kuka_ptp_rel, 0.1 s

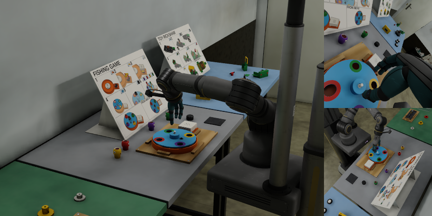R joints -102 58 -99 119 22 66 72, 388 55 114, 1 -1 -100, 20 -98 1, 48, tips 13 9 105, 20 70 106, 5 70 106. Torso joints 440. Base. Camera -455 1361 761, 53 -77 -36, -82 -57 0

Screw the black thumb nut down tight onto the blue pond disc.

PTP_REL {A1 0.14, A2 -0.03, A3 0.08, A4 -0.07, A5 0.01, A6 -0.03, A7 -0.03}
GRIP(48.2)
SET_base({forward -7.6, left -10.8, turn_left 0.00})
